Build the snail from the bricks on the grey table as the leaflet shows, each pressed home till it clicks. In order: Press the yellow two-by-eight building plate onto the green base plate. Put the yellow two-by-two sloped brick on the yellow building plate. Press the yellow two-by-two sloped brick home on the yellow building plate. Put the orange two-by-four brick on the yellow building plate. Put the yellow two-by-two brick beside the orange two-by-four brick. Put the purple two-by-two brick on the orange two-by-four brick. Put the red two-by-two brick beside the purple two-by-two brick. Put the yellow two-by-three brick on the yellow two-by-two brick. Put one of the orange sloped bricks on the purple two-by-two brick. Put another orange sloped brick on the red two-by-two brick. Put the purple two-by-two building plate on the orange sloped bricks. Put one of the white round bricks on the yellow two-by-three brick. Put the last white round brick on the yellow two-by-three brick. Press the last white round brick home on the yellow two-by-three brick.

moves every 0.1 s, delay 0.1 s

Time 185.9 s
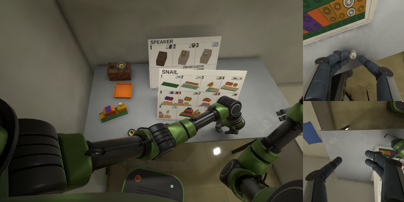C559 R644639316515596521402518489056t500463646i512536647m488536646e579652259 L599697319500600500591500458019t500519645i512483647m488483647e506633286 E512559

Lt500496500i500505500m500505500
Lt500496500i500505500m500506500
Lt500495500i500506500m500506500
Lt500501500i500501500m500506500
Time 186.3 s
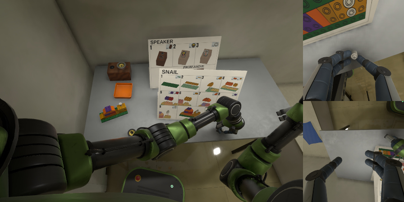C559 R644639316515596521402518489056t500463646i512536647m488536646e579652259 L599697319500600500591500458009t500515646i512487648m488490647e506632286 E512559

Li500500499m500506500
Lt500495498i500505497m500502498
Lt500490496i500508497m500504497
Lt500487495i500510496m500505496
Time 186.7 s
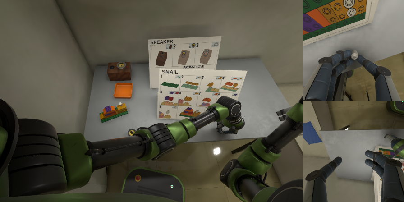C559 R644639316515596521402518489056t500463646i512536647m488536646e579652259 L599697319500600500591500458005t500514645i512488647m488495645e506632286 E512559

L498492499i500511496m500504498
L496479500500499500500t500491497i500512496
L486468503498498501500t500493497i500513495
L469463508496495502500i500514495
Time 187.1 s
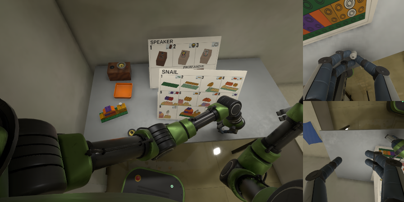C559 R644639316515596521402518489056t500463646i512536647m488536646e579652259 L598694320500600500591500458001t500511644i512486648m488499643e505634286 E512559

L449465513494493503500
L432470516493491504500
L422475518494490505500
L417478518496489505500
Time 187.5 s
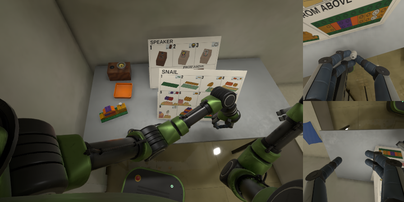C559 R644639316515597521402518489056t500463646i512536647m488536646e579652259 L579682324497600493594500467001t500511644i512487648m488499643e494641286 E512559

L416480518499488505500
L415481517501487504500
L415482517502485504500
L414483517503484504500
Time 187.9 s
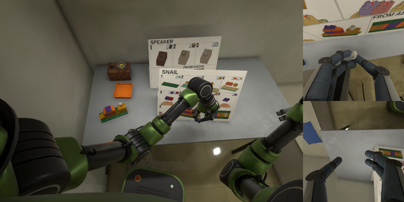C559 R644639316515596521402518489056t500463646i512536647m488536646e580652259 L556677329495600492597504478001t500511644i512487648m488499643e479649283 E512559

L414484517504482504500
L414485516505480504500
L414487516504479504500
L414488516503477504500
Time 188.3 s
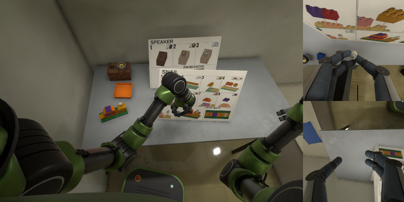C559 R644639316515596521402518489056t500463646i512536647m488536646e580652259 L526671336493600496600507501001t500511644i512487648m488499643e466654277 E512559

L414490517502475505500
L414491517502473505500
L413493518502472505500
L413495518502470504500t500494498i500515494
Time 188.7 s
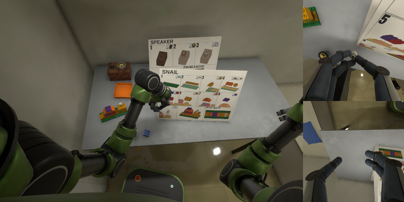C559 R644639316515596521402518489056t500463646i512536647m488536646e580652259 L499668341490599495595511529001t500511644i512487648m488499643e457657273 E512559

L413497519502469503500
L413499520503467502500
L420506518504469502500
L432516514505474502500
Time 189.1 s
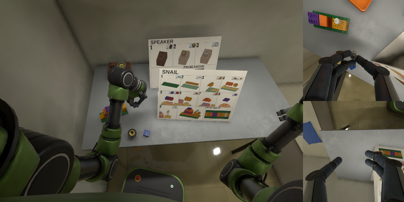C559 R644639316515596521402518489056t500463646i512536647m488536646e580652259 L472668347490599494579512560002t500512644i512487647m488499643e452657269 E512559

L451525509504481502500
L472528505503489502500
L487524502
hold
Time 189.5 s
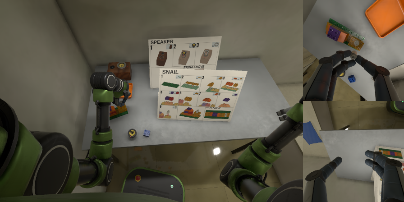C559 R644639316515596521402518489056t500463646i512536647m488536646e580652259 L461675350490599495568510572002t500512644i512487647m488499643e450658263 E512559

hold
hold
hold
L499500500
